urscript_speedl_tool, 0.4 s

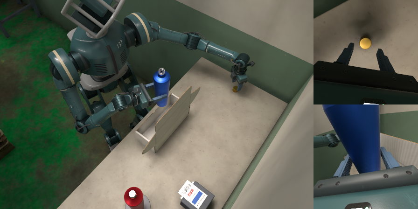R -1 973 700, 90 11 42, 42 -1 -91, 71. L 456 1216 908, 9 100 -3, 26 -5 -96, 59. Base. Camera 2077, -2 84 54, 100 2 0

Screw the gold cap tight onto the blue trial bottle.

speedl(in_tool([0.000, 0.000, 0.000, 0.00, 0.00, 0.00]), a=5) # right
rq_move(124) # right
speedl(in_tool([0.005, -0.002, 0.093, 0.09, -0.18, -0.01]), a=5) # left
rq_move(138) # left
set_base([0.000, 0.000, 0.000])
